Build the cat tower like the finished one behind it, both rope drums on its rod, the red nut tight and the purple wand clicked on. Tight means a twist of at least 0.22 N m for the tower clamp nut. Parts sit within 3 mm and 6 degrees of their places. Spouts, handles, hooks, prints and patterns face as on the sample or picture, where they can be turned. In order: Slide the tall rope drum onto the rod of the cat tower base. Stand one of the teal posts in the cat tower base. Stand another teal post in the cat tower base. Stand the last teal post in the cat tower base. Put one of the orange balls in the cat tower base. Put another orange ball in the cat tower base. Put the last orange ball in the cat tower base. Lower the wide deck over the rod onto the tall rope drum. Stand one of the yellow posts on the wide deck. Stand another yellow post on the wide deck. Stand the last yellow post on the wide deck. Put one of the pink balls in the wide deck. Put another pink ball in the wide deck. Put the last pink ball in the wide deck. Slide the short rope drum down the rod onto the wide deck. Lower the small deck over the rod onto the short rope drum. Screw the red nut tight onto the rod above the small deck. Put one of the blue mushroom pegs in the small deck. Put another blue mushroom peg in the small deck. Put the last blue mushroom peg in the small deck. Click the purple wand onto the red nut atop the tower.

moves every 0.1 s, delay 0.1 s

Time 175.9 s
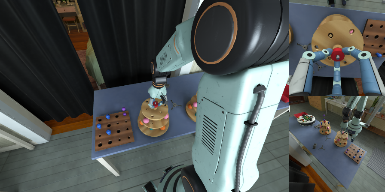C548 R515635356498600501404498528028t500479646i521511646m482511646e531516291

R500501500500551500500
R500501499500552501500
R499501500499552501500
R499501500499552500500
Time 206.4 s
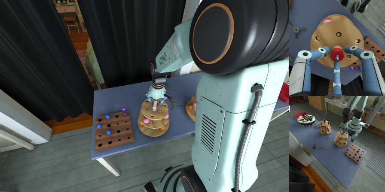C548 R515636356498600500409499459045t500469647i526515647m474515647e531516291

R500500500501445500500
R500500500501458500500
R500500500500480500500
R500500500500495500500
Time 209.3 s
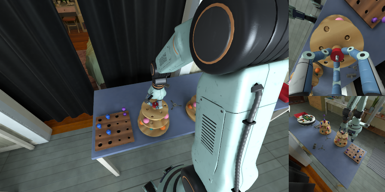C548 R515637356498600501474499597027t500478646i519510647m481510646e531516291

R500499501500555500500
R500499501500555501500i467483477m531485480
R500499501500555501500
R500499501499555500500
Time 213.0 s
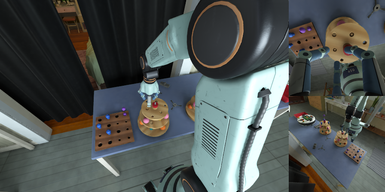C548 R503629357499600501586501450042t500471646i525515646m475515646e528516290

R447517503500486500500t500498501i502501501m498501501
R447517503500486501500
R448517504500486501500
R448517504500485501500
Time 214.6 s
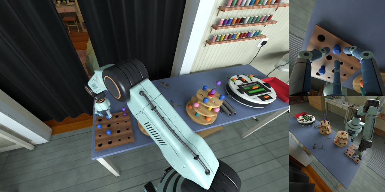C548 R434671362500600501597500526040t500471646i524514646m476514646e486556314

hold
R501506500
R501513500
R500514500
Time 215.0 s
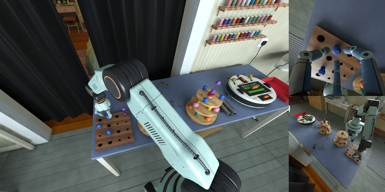C548 R434672362499600501597500526040t500471646i524514646m476514646e485557314

R500512500
R500507500
hold
hold
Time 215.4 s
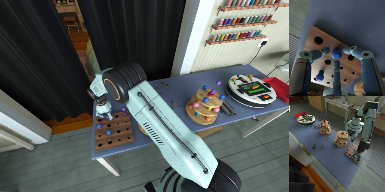C548 R434677362499600501597500526040t500471646i524514646m476514646e484560315

Rt500505500i497498500m504498500
hold
Rt500505500i496498500m504498500
Rt500505500i496498500m504498500
Rt500505500m504498500
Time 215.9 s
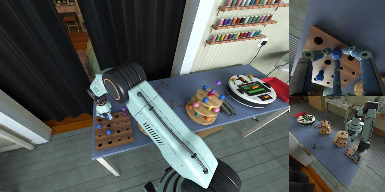C548 R434677362499600501597500526033t500476646i522512646m479512646e484560315

Rt500505500i496498500m504497500
Rt500505500i496498500m504497500
Rt500499500i499499500m499500500
Rt500508496i491495495m510494495
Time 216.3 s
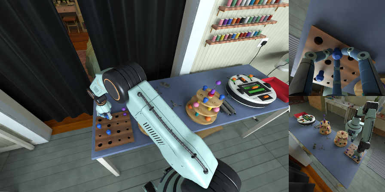C548 R434677362499600501597500526025t500481647i519511647m482511647e484559315

Rt500516492i482489489m520489488
Rt500519491i479487487m523487486
Rt500514493i483490491m518490490
R500497500
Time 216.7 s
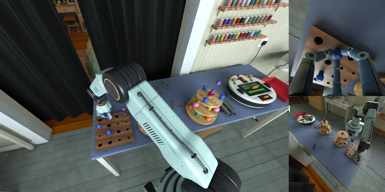C548 R434677362499600501597500526022t500482646i517510646m484510646e484560315

R500491500
R500484500500499500500
R500478500500498500500
R502470500500496500500
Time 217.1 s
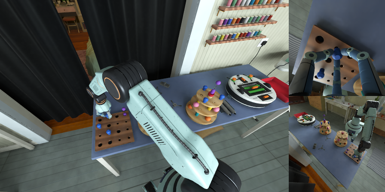C548 R434673362499600501596500526022t500482646i517510646m484510646e485557315

R505459500500494500500
R514455501500492499500
R526459503499491499500
R537467504499491500500t500516492i481488489m520488488
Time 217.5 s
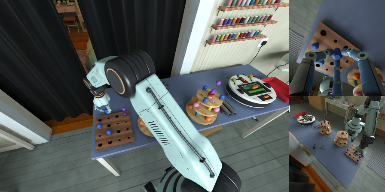C548 R437656362499600501594500535022t500482646i517510646m484510646e491547311

R545476504500492500500t500518491i478487487m523487486
R548482504500492499500t500519490i477486486m524486485
R549485504499491499500i476486485m525486484
R549486504499491499500
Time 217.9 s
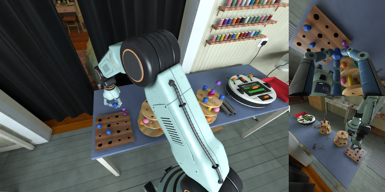C548 R456645364499600501588500547021t500482646i517510646m484510646e503535307

R550485505500491499500
R550485505500491500500
R550486504500492500500
R550486504500492499500
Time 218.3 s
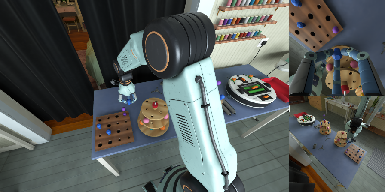C548 R477638365499600501581500559021t500482646i517510646m484510646e515526303

R548486504500491499500
R543487503499492499500
R533490503499495499500
R519495502500497499500
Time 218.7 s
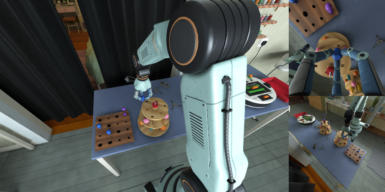C548 R498632367499600501573500569021t500482646i517510645m484510646e525521299

R508498501
hold
hold
hold
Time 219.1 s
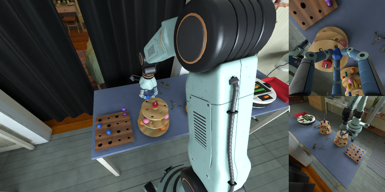C548 R504630367500600501571500571021t500482646i517510646m484510646e527520298

R499506499501500499500
R498511498503500499500
R498512499
R500511500
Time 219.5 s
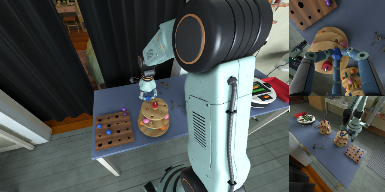C548 R503634367501600503571497570021t500482646i517510646m484510646e526520298

R500512500
R500511500
hold
R500503500
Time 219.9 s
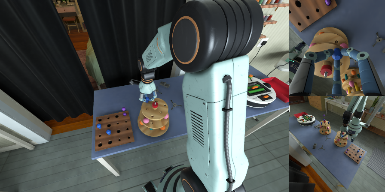C548 R503637367500600504571497570021t500483646i517510645m484510646e525521300

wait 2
Rt500510496i487492494m513493494
Rt500499500i499500500m501500500
Rt500498500i502501500m498501500
Rt500496500i503502500m497502500
Rt500493500i505503500m495503500
Rt500492500i506503500m494503500
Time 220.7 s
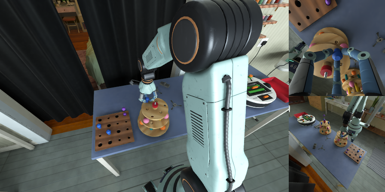C548 R503638367501600503571497570026t500480646i519511646m482511646e525522300

Rt500495501i503502501
hold
R500494500
R500482500
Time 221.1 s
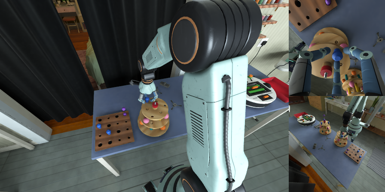C548 R503638367501600503571497570039t500473647i524514646m476514646e525522300

R492479498
R477486493m500500501
R464499490t500499500i501500500
R457512487
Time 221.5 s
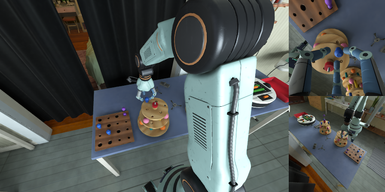C548 R498631366500600503571497570039t500473647i524514647m476514646e525520297

R455520486
R454521487
R453522487499499501500
R453522486
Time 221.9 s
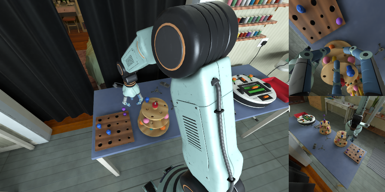C548 R479638360501600503571497570040t500472647i524514647m476514647e516524299

R453522486
R453522486
R455522486
R455522486499500501500
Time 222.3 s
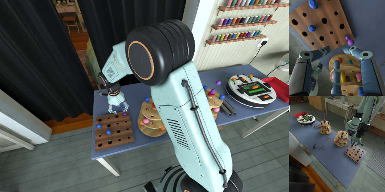C548 R458648354501600502570498571040t500472647i524514647m476514647e504531303

R454522486
R454522486
R455522487
R456525487
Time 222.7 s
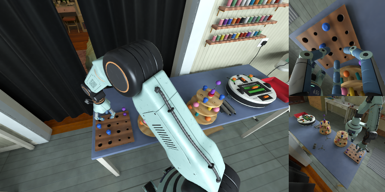C548 R438657348501600501570499571040t500472647i524514647m476514647e491541304

R466526490499500501500
R481525494
R494518499
R499508500
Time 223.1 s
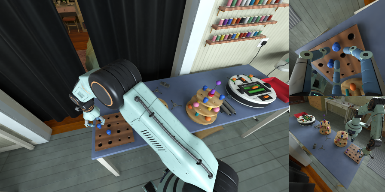C548 R423668344501600500570500571040t500472647i524514647m476514647e481553305

hold
hold
hold
R501507500
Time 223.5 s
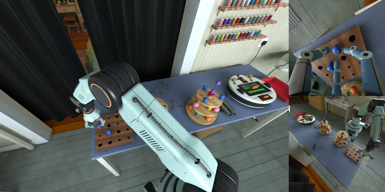C548 R423670343500600500570500571040t500472647i524514647m476514647e480554306

R501513500
R501515500
R500512501
R500507500
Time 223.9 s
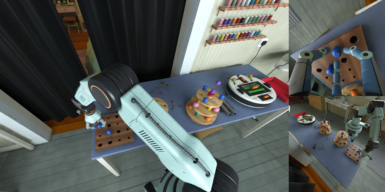C548 R423675343500600500570500571040t500472647i524514647m476514647e479556306

hold
hold
Rt500506500i495497500m505497500
hold
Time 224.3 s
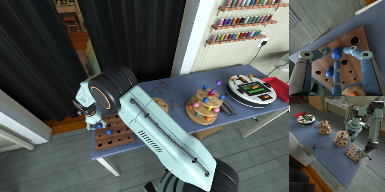C548 R423677343500600500570500571040t500472647i524514647m476514647e478557307

Rt500506500m505497500
Rt500506500i495497500m505497500
Rt500506500i495497500m505497500
Rt500506500i495497500m505497500
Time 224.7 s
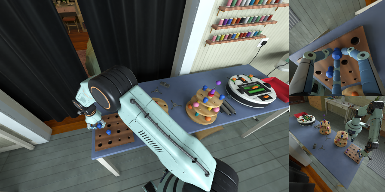C548 R423677343500600500570500571026t500480647i519511647m482511647e478557307

Rt500505498i494497497m506496497
Rt500512493i484491491m516490490
Rt500520489i475486484m525485483
Rt500522487i474485482m527485481
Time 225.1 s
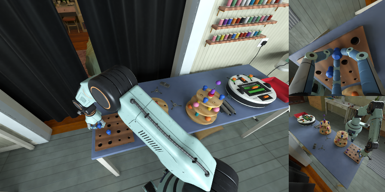C548 R423677343500600500570500571022t500482647i517510647m483510647e478557307

R500499500t500521489
R500493501i475485483m526485482
R502487500t500520489
R511482500
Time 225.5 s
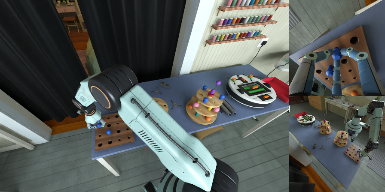C548 R423675344500600500570500571021t500482646i517510646m484510646e479557307

R522477499
R534475499
R542475498500500500500
R545476498
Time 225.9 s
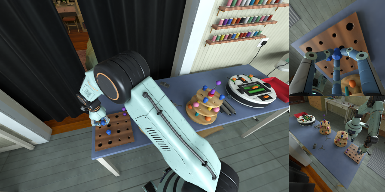C548 R435665343499600501570500571021t500482646i517510646m484510646e486546305

R545476498
R545476498
R545477498
R544477498
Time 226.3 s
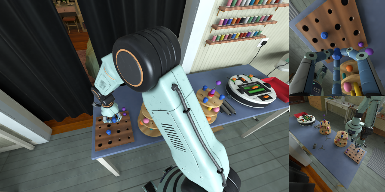C548 R455654342499600501570500571021t500482646i517510646m484510646e500532301

R544476498
R545475499
R545476499
R545476498
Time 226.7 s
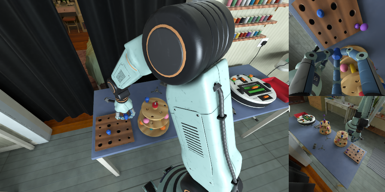C548 R474643341499600501570500571021t500482646i517510646m484510646e514522294

R544476498
R545476498500501499500
R545477499
R544478499
